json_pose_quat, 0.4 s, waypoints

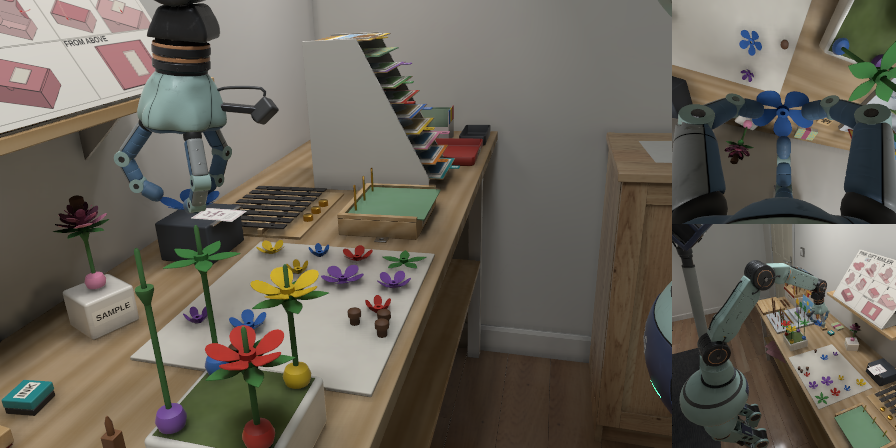R 590 121 1025, 16 1 -99, 21 98 5, 46, tips 0 -33 134, 26 14 133, -27 15 133. Base. Camera 191 677 1236, 34 -87 -36, -94 -33 -7
{"arm": {"position": [0.590, 0.121, 1.025], "rotation": [0.081, 0.105, 0.991, 0.014], "gripper": 0.046, "thumb": [0.000, -0.033, 0.134], "index": [0.026, 0.014, 0.133], "middle": [-0.027, 0.015, 0.133]}, "base": [0.000, 0.000, 0.000]}

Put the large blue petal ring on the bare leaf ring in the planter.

{"arm": {"position": [0.553, 0.197, 1.057], "rotation": [0.075, 0.092, 0.993, 0.009], "gripper": 0.031, "index": [0.024, 0.014, 0.132], "middle": [-0.024, 0.014, 0.132]}}
